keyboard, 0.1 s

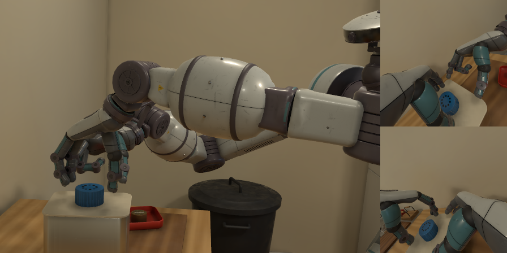R -199 321 1042, 4 53 -84, -100 -3 -7, 67, tips 20 -3 153, 21 116 155, 9 54 93. L -196 308 963, -2 100 0, 94 2 -35, 84, tips 21 -5 153, 30 -110 155, 6 -109 155. Camera 528, 1 19 98, 100 -6 0

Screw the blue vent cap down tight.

R> d3 r4 w16 i3 q1 j2 x3 L> d15 r9 s6 q2 j2 z12
